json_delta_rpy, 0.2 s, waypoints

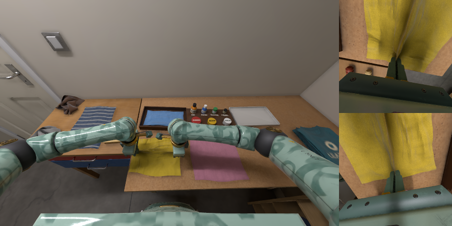R 371 -37 26, 2 1 -100, 100 3 2, 2. L 376 171 25, 0 0 -100, -100 -2 0, 3. Base. Head 0 49. Camera 137 0 592, 66 0 -75, 0 -100 0

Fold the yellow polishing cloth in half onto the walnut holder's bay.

{"right": {"position": {"x": 2.8, "y": -1.0, "z": 41.4}, "rotation": {"roll": 0.1, "pitch": 0.3, "yaw": 0.0}, "grip": 0.03}, "left": {"position": {"x": 2.2, "y": -0.4, "z": 41.8}, "rotation": {"roll": 0.4, "pitch": 0.1, "yaw": -0.1}, "grip": 0.03}, "base": {"forward": 0.1, "left": 0.7, "turn_left": 0.0}, "head": {"pan": -0.2, "tilt": 0.0}}
